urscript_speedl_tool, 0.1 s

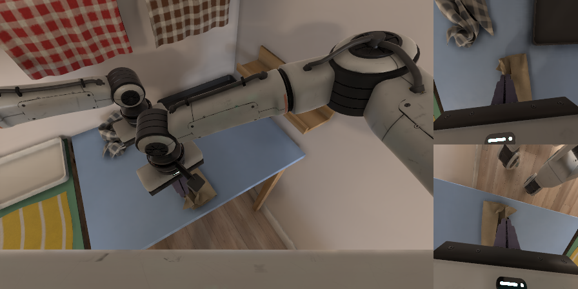R -92 503 189, 1 100 0, -81 1 -59, 2. L -186 513 318, -1 100 3, 81 -1 59, 2. Base. Head 0 56. Camera 570, 0 83 56, 100 0 0

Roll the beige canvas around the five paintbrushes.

speedl(in_tool([0.000, -0.053, -0.013, 0.00, 0.00, 0.00]), a=5) # right
rq_move(255) # right
speedl(in_tool([0.002, 0.048, -0.010, -0.08, 0.03, -0.07]), a=5) # left
rq_move(255) # left
set_base([0.000, 0.000, 0.00])
set_head([0.00, 0.00])
